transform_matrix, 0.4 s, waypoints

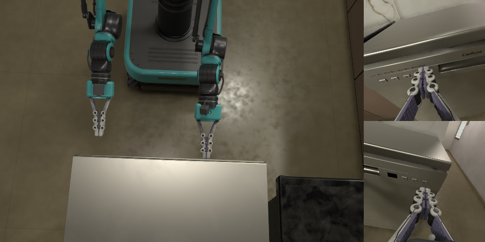R 753 -234 797, 92 0 -40, 0 -100 0, 0. L 812 116 786, 93 0 -38, 0 -100 0, 0. Camera 1224 -13 2239, -34 3 -94, -3 100 4
right matrix: 0.399 -0.002 0.917 0.753 -0.001 -1.000 -0.001 -0.234 0.917 0.000 -0.399 0.797; gripper: 0.000
left matrix: 0.377 0.003 0.926 0.812 -0.001 -1.000 0.004 0.116 0.926 -0.002 -0.377 0.786; gripper: 0.000

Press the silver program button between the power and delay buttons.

right matrix: 0.378 -0.002 0.926 0.759 -0.002 -1.000 -0.001 -0.234 0.926 -0.001 -0.378 0.794; gripper: 0.001
left matrix: 0.372 0.003 0.928 0.820 0.000 -1.000 0.004 0.116 0.928 -0.002 -0.372 0.786
